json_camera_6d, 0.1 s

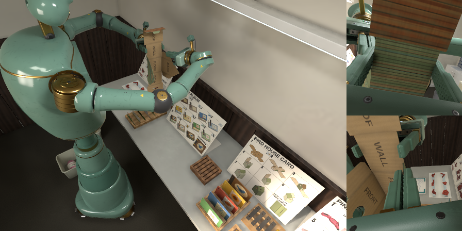R -21 -305 1027, -74 -31 59, 65 -53 54, 2. L -95 -330 1023, 46 53 -71, -89 31 -35, 81. Base. Camera 1981, 6 -69 -72
{"right": {"position": [-0.021, -0.305, 1.027], "rotation": [-0.144, -0.790, -0.596, 0.651, -0.529, 0.544], "gripper": 0.002}, "left": {"position": [-0.095, -0.330, 1.023], "rotation": [-0.035, -0.787, -0.616, -0.886, 0.310, -0.345], "gripper": 0.081}, "base": [0.000, 0.000, 0.000]}

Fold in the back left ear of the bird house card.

{"right": {"position": [-0.021, -0.304, 1.027], "rotation": [-0.144, -0.790, -0.596, 0.651, -0.529, 0.544], "gripper": 0.000}, "left": {"position": [-0.094, -0.330, 1.024], "rotation": [-0.035, -0.787, -0.616, -0.886, 0.310, -0.345], "gripper": 0.071}, "base": [0.000, 0.000, 0.000]}
